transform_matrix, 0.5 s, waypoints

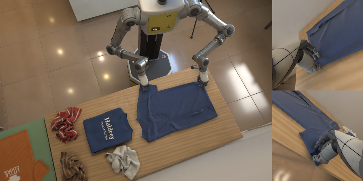R 454 -182 818, 1 0 -100, 99 14 1, 26, tips 15 29 135, 25 71 136, 6 71 136, -11 72 132. L 524 293 817, 0 0 -100, -99 -14 0, 26, tips 15 -30 134, 25 -72 135, 7 -71 135, -11 -71 132. Base. Camera 1046 -386 2459, -32 7 -94, 20 98 0
right matrix: -0.144 0.990 0.006 0.454 0.990 0.144 0.000 -0.182 -0.001 0.006 -1.000 0.818; gripper: 0.026; thumb: 0.015 0.029 0.135; index: 0.025 0.071 0.136; middle: 0.006 0.071 0.136; ring: -0.011 0.072 0.132
left matrix: 0.144 -0.990 0.004 0.524 -0.990 -0.144 0.003 0.293 -0.003 -0.005 -1.000 0.817; gripper: 0.026; thumb: 0.015 -0.030 0.134; index: 0.025 -0.072 0.135; middle: 0.007 -0.071 0.135; ring: -0.011 -0.071 0.132
base: 0.000 0.000 0.000

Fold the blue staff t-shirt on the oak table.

right matrix: -0.145 0.989 0.005 0.458 0.989 0.145 0.000 -0.181 -0.001 0.005 -1.000 0.816; gripper: 0.007; thumb: 0.017 0.038 0.135; index: 0.025 0.057 0.135; middle: 0.006 0.062 0.136; ring: -0.011 0.060 0.132
left matrix: 0.144 -0.990 0.001 0.528 -0.990 -0.144 0.003 0.294 -0.003 -0.002 -1.000 0.815; gripper: 0.013; thumb: 0.017 -0.036 0.134; index: 0.025 -0.065 0.135; middle: 0.007 -0.062 0.135; ring: -0.011 -0.060 0.132
